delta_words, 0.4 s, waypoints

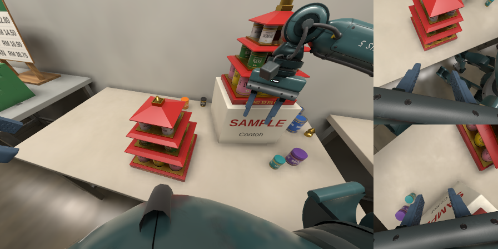R 208 237 283, -10 98 -14, -82 0 57, 49. L -271 144 119, 38 87 32, 64 0 -77, 60. Base. Head -10 44. Camera 1200, 0 69 72, 100 0 0

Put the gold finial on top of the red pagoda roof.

R right 142 down 34 near 7 tipaway 1 cw 9 tipright 1 L right 0 tipaway 0 close 1 B500500500
